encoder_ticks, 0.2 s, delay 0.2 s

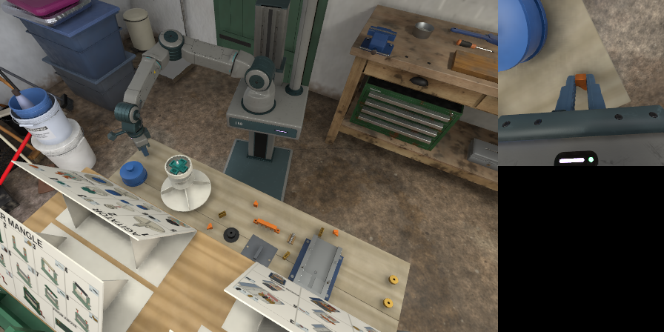R joints 92 76 75 93 104 -75 39, 425 -421 23, 0 0 -100, -66 -75 0, 15. Torso joints 492. Camera 1052 181 956, -57 -13 -81, -24 97 2
3093,2907,2905,3110,3232,1198,2495,15,492

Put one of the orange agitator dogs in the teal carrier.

3097,2903,2920,3112,3236,1184,2496,0,493
